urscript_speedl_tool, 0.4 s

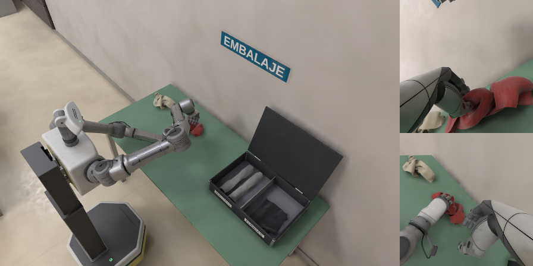R -36 1392 1328, -14 97 -17, 50 22 84, 39, tips 14 23 134, 25 79 135, 7 78 135, -11 79 132. L -57 1555 1489, 37 71 61, -37 71 -60, 8, tips 16 -38 134, 25 -62 135, 7 -63 135, -11 -62 132. Base. Camera 1603, 2 75 67, 100 -2 0

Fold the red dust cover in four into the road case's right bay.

speedl(in_tool([0.000, 0.000, 0.000, 0.00, 0.00, 0.00]), a=5) # right
rq_move(159) # right
set_thumb([0.000, 0.000, 0.000]) # right
set_index([0.000, 0.000, 0.000]) # right
set_middle([0.000, 0.000, 0.000]) # right
set_ring([0.000, 0.000, 0.000]) # right
speedl(in_tool([-0.002, 0.009, 0.001, 0.00, 0.00, 0.00]), a=5) # left
rq_move(255) # left
set_thumb([0.004, -0.029, -0.010]) # left
set_index([-0.002, 0.018, -0.007]) # left
set_middle([0.000, 0.012, -0.004]) # left
set_ring([0.000, 0.008, -0.001]) # left
set_base([0.000, 0.000, 0.000])
